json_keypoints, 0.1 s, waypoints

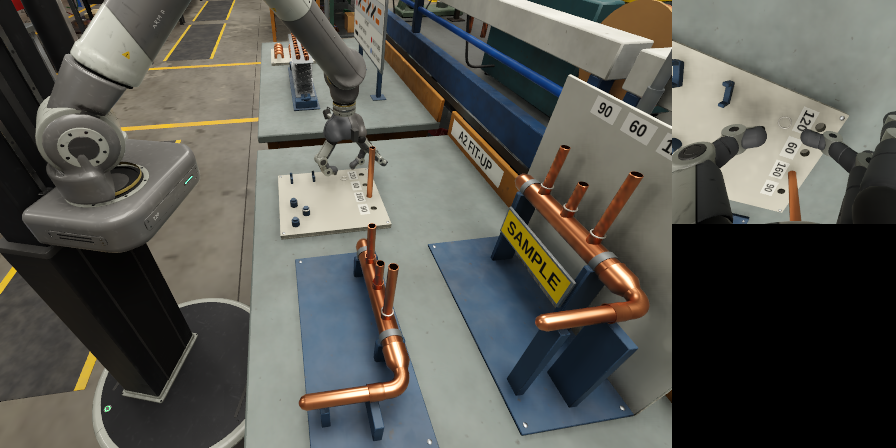R 458 391 31, 0 0 -100, 78 62 0, 41, tips 0 -33 158, 30 125 157, 0 31 161, -30 119 162. Camera 597 -474 587, -14 74 -66, 98 18 -1
{"arm": {"points": [458.8, 391.0, 151.4, 434.5, 372.2, 31.4, 482.3, 410.0, 31.3], "thumb": [0.0, -33.4, 158.2], "index": [30.3, 124.6, 156.9], "middle": [0.0, 30.9, 160.5], "ring": [-30.3, 118.9, 162.0]}}

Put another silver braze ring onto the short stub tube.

{"arm": {"points": [458.9, 389.8, 152.2, 434.7, 371.3, 32.2, 482.9, 409.5, 32.3], "thumb": [0.0, -33.8, 158.4], "index": [30.3, 125.1, 156.4], "middle": [0.0, 31.0, 160.4], "ring": [-30.3, 124.5, 156.4]}}
